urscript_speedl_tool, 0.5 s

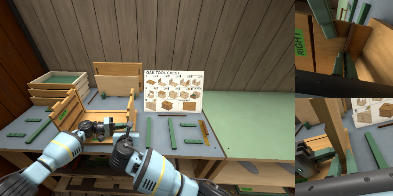R -94 485 396, -2 42 91, 100 3 1, 12. L -121 519 446, 95 16 26, -17 99 0, 5. Base. Head 2 36. Camera 589, 0 59 81, 100 0 0

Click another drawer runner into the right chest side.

speedl(in_tool([0.000, 0.000, 0.000, 0.00, 0.00, 0.00]), a=5) # right
rq_move(254) # right
speedl(in_tool([-0.005, -0.001, 0.009, 0.01, 0.00, 0.01]), a=5) # left
rq_move(255) # left
set_base([0.000, 0.000, 0.000])
set_head([0.00, 0.00])
